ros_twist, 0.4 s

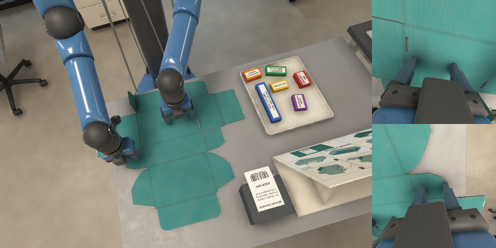R 566 -146 15, 0 6 -100, 4 -100 -6, 41. L 453 51 15, 0 0 -100, 5 -100 0, 80. Base. Camera 862 73 805, -43 0 -90, 19 98 -10

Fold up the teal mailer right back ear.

right_twist: {linear: {x: -0.002, y: 0.010, z: 0.044}, angular: {x: 0.00, y: 0.00, z: 0.00}}
right_gripper: {position: 0.040}
left_twist: {linear: {x: 0.000, y: 0.000, z: 0.000}, angular: {x: 0.00, y: 0.00, z: 0.00}}
left_gripper: {position: 0.080}
cmd_vel: {linear: {x: 0.000, y: 0.000}, angular: {z: 0.000}}
